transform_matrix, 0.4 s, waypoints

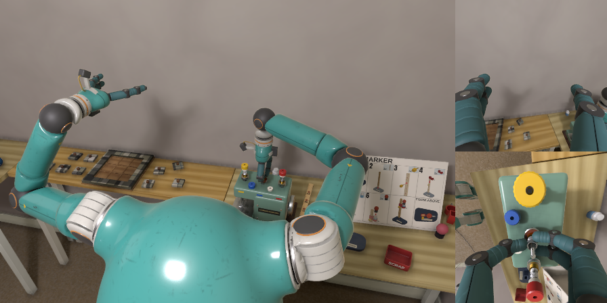R 534 -64 191, -1 -1 -100, 100 -6 0, 6, tips 0 -13 130, 12 10 131, -12 9 131. L 416 342 567, 98 -17 -7, -17 -99 -2, 126, tips 0 75 145, 12 -74 147, -12 -74 147. Base. Camera -401 -199 985, 78 22 -59, 24 -97 -4
right matrix: 0.059 0.998 -0.005 0.534 0.998 -0.059 -0.007 -0.064 -0.007 -0.005 -1.000 0.191; gripper: 0.006; thumb: 0.000 -0.013 0.130; index: 0.012 0.010 0.131; middle: -0.012 0.009 0.131
left matrix: 0.066 -0.170 0.983 0.416 -0.028 -0.985 -0.168 0.342 0.997 -0.016 -0.070 0.567; gripper: 0.126; thumb: 0.000 0.075 0.145; index: 0.012 -0.074 0.147; middle: -0.012 -0.074 0.147
base: 0.000 0.000 0.000

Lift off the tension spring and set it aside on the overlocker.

right matrix: 0.059 0.998 -0.005 0.534 0.998 -0.059 -0.007 -0.064 -0.007 -0.005 -1.000 0.197; gripper: 0.000; thumb: 0.000 -0.009 0.127; index: 0.012 0.007 0.128; middle: -0.012 0.007 0.129
